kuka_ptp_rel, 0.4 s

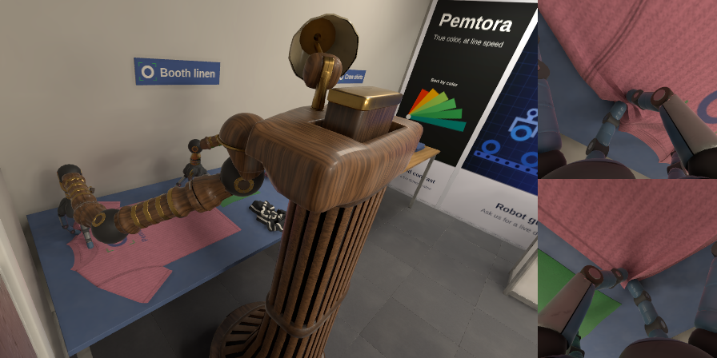R joints 19 81 -109 68 89 -68 55, 789 -68 819, 0 0 -100, 100 -7 0, 6, tips 0 -12 178, 146 0 157, 0 13 179, -146 0 157. L joints 52 58 -67 64 51 -93 90, 768 524 819, 0 0 -100, -7 -100 0, 8, tips 0 12 179, 145 0 158, 0 -16 179, -142 0 161. Torso joints 357. Base. Camera -415 738 1703, 56 -69 -47, -72 -68 14

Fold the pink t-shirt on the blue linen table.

R: PTP_REL {A1 0.01, A2 -0.02, A3 0.00, A4 0.07, A5 -0.04, A6 -0.01, A7 0.07}
R: GRIP(0.0)
R: SET_thumb({thumb_x 0.0, thumb_y 9.5, thumb_z -3.7})
R: SET_index({index_x -1.6, index_y 0.0, index_z 1.6})
R: SET_middle({middle_x 0.2, middle_y -10.9, middle_z -5.9})
R: SET_ring({ring_x 1.7, ring_y 0.0, ring_z 1.6})
L: PTP_REL {A1 -0.06, A2 -0.01, A3 0.01, A4 -0.06, A5 -0.01, A6 0.02, A7 0.01}
L: GRIP(0.0)
L: SET_thumb({thumb_x 0.0, thumb_y -2.6, thumb_z -1.3})
L: SET_middle({middle_x 0.0, middle_y 6.3, middle_z -2.1})
